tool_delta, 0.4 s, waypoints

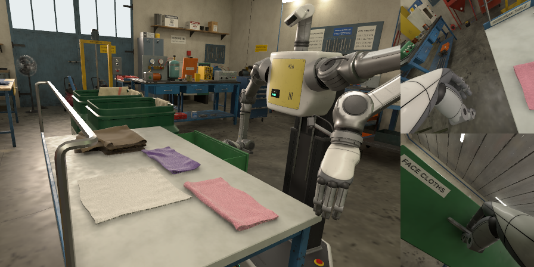R 156 565 1593, -72 57 -39, -50 -82 -28, 0, tips 18 46 131, 19 55 134, 6 52 132, -11 57 130. L 307 315 555, 9 98 15, 53 -17 83, 31, tips 15 -27 134, 25 -74 136, 7 -75 136, -11 -75 132. Base. Camera 1236, 1 26 96, 100 -4 0

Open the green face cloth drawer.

R500501499500500500502t499494499i502506502m500501500r500501500 L500500500500500500499t500500500i500500500m500501500r500500500 B500500500
